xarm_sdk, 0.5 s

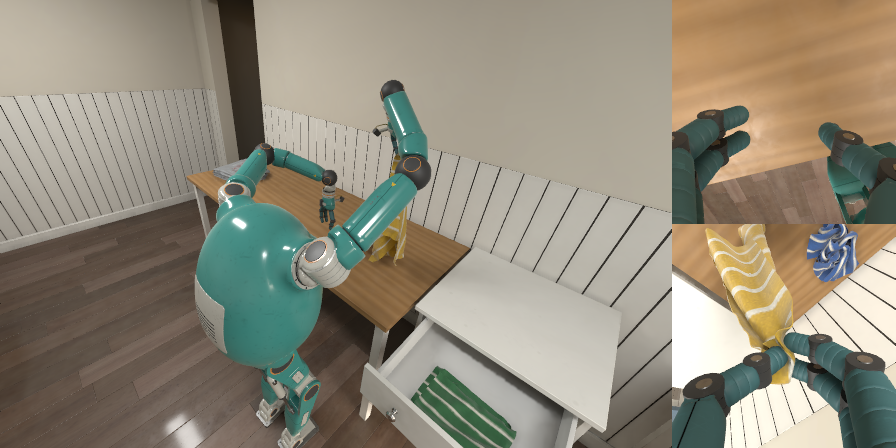R 535 -91 1360, 46 -1 -89, 57 77 29, 0, tips 0 -6 142, 12 8 145, -12 7 144. L 450 194 957, 0 0 -100, -35 -94 0, 56, tips 0 37 145, 12 -36 147, -12 -36 147. Base. Camera -372 -624 1666, 63 58 -52, 70 -71 5
right.set_servo_cartesian([534.7, -91.0, 1359.9, 161.9, 21.1, 136.7])
right.set_gripper_position(0)
right.move_thumb(0.0, -5.6, 142.5)
right.move_index(11.5, 7.8, 144.6)
right.move_middle(-11.5, 6.9, 144.4)
left.set_servo_cartesian([450.3, 193.8, 957.0, 180.0, 0.1, -20.3])
left.set_gripper_position(377)
left.move_thumb(0.0, 37.1, 145.2)
left.move_index(11.5, -36.0, 146.6)
left.move_middle(-11.5, -35.8, 147.0)
base.move(0.0, 0.0, 0.0)

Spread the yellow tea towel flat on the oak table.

right.set_servo_cartesian([536.3, -89.9, 1359.1, 161.8, 21.1, 136.7])
right.set_gripper_position(1)
right.move_thumb(0.0, 0.2, 139.8)
right.move_index(11.5, 2.1, 142.4)
right.move_middle(-11.5, 1.7, 142.2)
left.set_servo_cartesian([450.2, 193.9, 957.0, 180.0, 0.1, -20.3])
left.set_gripper_position(379)
left.move_index(11.5, -36.3, 146.6)
left.move_middle(-11.5, -36.2, 147.0)
base.move(-0.2, -0.1, 0.0)
